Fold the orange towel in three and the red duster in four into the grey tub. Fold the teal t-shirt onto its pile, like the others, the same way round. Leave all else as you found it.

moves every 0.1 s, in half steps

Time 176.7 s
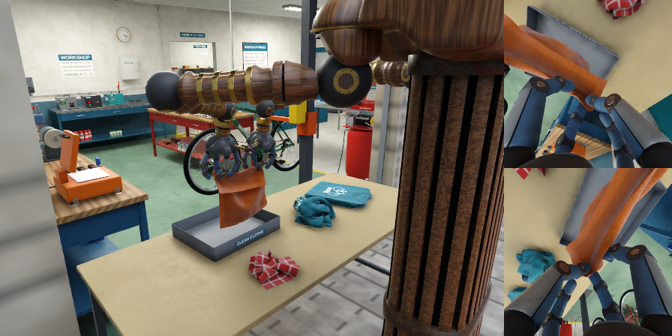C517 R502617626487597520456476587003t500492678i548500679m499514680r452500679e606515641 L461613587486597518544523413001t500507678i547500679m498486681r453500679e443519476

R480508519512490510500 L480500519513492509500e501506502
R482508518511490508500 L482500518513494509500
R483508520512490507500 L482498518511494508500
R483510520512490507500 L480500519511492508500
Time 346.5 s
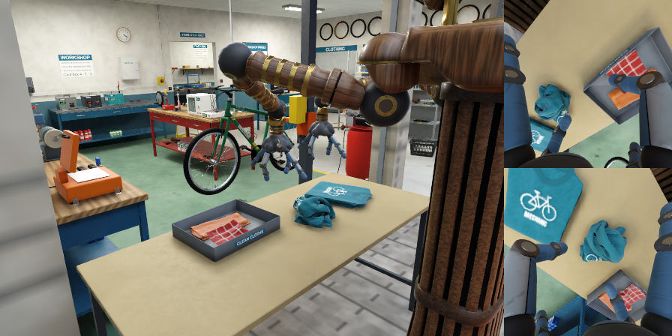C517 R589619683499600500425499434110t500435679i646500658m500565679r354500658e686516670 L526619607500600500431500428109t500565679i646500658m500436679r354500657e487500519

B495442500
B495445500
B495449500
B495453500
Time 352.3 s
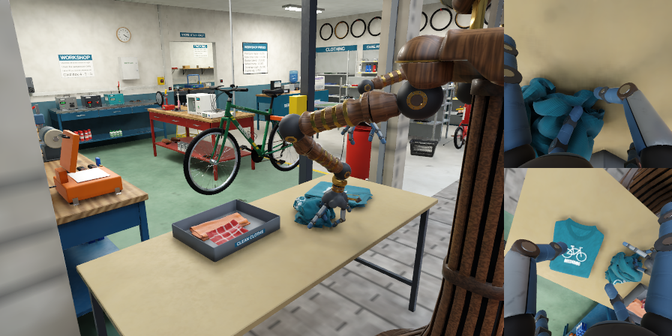C517 R647607704500600500413500451110t500435679i646500658m500565679r354500658e745504689 L591693635488598517558521421037t500529679i646500658m500472679r354500657e536562569

L500486482500504500500t500497499m500505498
L499484476500508500500t500488494i496500504m500518491r503500503
L497486475500508500500t500498499i501500500m500502499r501500500
L492488475500508500500t500491496i497500503m500513494r502500502
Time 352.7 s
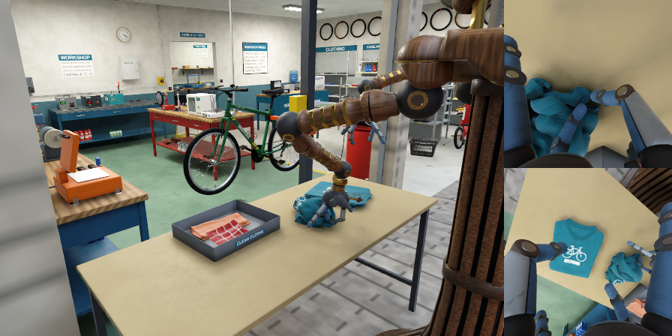C517 R647607704500600500413500451110t500435679i646500658m500565679r354500658e745504689 L591690631488598518553521418020t500521676i645500658m500482675r356500659e534560566

L489492477500508500500t500485491i496500504m500521487r505500504e489482492
L483500479t500504502i501500499m500494503r498500499
L477508480t500500501i501500499m500501501r501500501
L477512480t500511507i504500496m500483510r496500496e487518469
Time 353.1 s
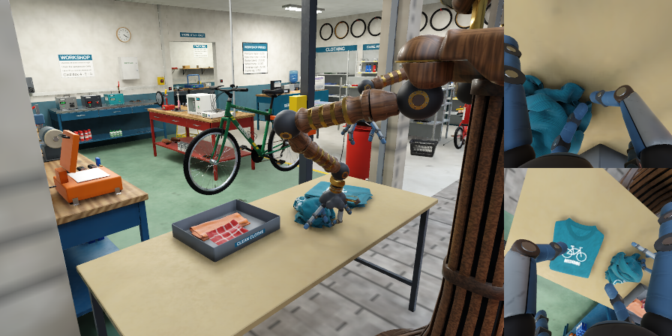C517 R647607704500600500413500451110t500435679i646500658m500565679r354500658e745504689 L587691627489598518551521417012t500518675i644500659m500486674r356500659e531558563

L479512484t500500501i500500499m500500501r501500500e487532460
L483510493t500505503i502500498m500491504r498500498e494526474
L487508504500500500500e499510494
L489506514
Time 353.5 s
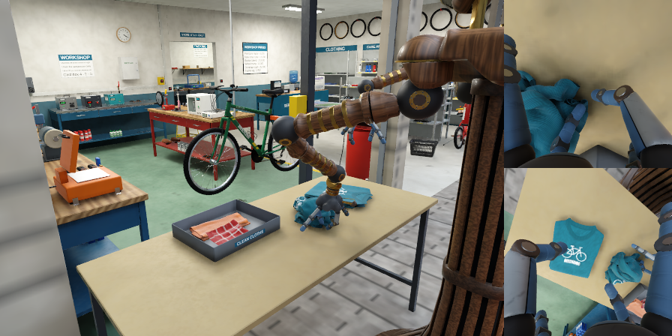C517 R646607704500600500413500451110t500435679i646500658m500565679r354500658e745504689 L583693627489598518551521417025t500523679i646500657m500478678r354500657e529562557

L488504517
L490504512m500499501
L494506505
hold
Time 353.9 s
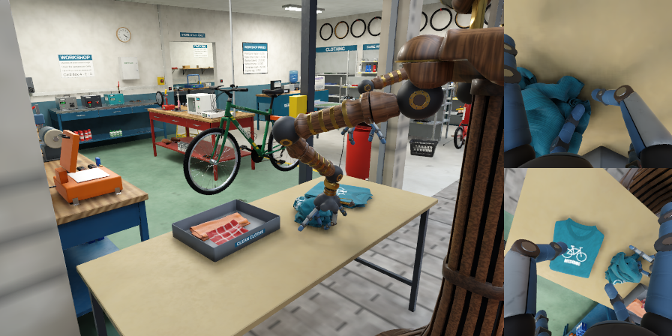C517 R647607704500600500413500451110t500435679i646500658m500565679r354500658e745504689 L581695629489598518551521416026t500523679i646500657m500477679r354500657e530563558

hold
hold
Lm500499500
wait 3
Lm500499501
Lt500501500m500498501
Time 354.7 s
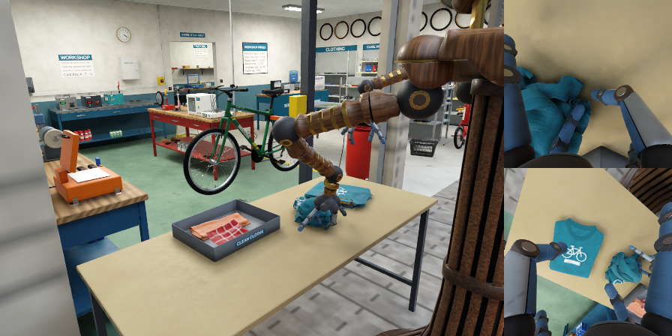C517 R647607704500600500413500451110t500435679i646500658m500565679r354500658e745504689 L581695629489598518551521417027t500523679i646500657m500477679r354500657e530563558

L499500498500506500500t500505500m500493501
L497500499497514499500m500492500
L494498501497522499500e500492504
L495498503497528499500m500495500e496500493
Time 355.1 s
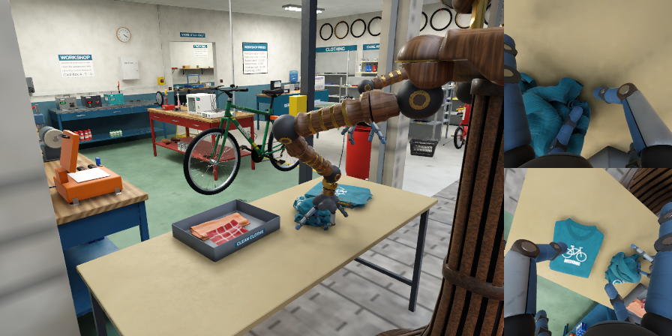C517 R647607704500600500413500451110t500435679i646500658m500565679r354500658e745504689 L580695630492598517540519410038t500528679i646500657m500470679r354500657e529561558

L494498501497532499500
L494498501496534497500e497494499
L493498504497532499500m500499501e496504491
L495498503497528499500m500500501e496502493
